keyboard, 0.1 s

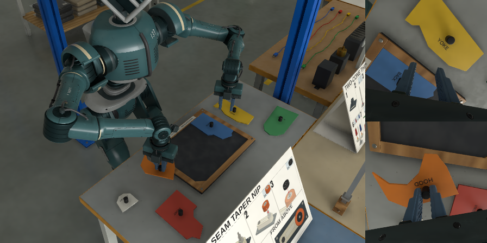R -64 999 789, -2 100 3, 94 3 -33, 15. L 201 1000 1117, 0 100 0, 98 0 -22, 36. Base. Camera 1072, 1 70 72, 100 -2 0

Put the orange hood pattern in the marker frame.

R> d21 w5 i1 q7 x15 L> d10 f1 w11
